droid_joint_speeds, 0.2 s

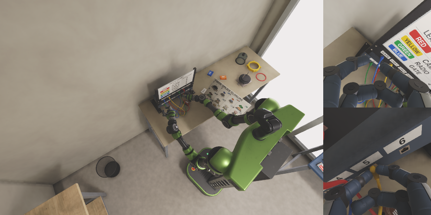R joints 8 13 69 78 -36 52, 734 -241 918, 77 -8 -63, -41 -82 -39, 0, tips 0 -16 147, 12 6 141, -12 -22 98. L joints -3 5 114 -123 52 -87, 659 96 1152, 81 -21 -55, 14 -83 54, 0, tips 0 13 146, 12 -21 146, -12 22 97. Torso joints 728. Base. Camera 146 537 2552, 35 -27 -89, -68 -73 -5

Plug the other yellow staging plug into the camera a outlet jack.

[-0.01, -0.11, 0.18, -0.08, 0.00, 0.11, 1.00, 0.000, 0.000, 0.000, 0.000, 0.000, 0.000, 0.000, 0.000, 0.000, 0.00, -0.01, 0.02, 0.00, 0.00, 0.00, 1.00, 0.000, 0.000, 0.000, 0.000, 0.000, 0.000, 0.000, 0.000, 0.000, 0.000, 0.000, 0.000, 0.00]
